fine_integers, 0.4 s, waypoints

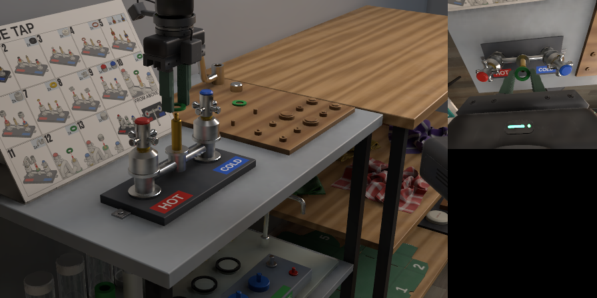R 166 608 156, 0 0 -100, 69 -73 0, 33. Base. Camera -925 768 546, 89 -20 -40, -21 -98 1
16623,60829,15598,29173,11590,64,3295,0,0,0

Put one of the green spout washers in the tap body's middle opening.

16696,60806,13234,29175,11593,51,2772,-1,-4,1
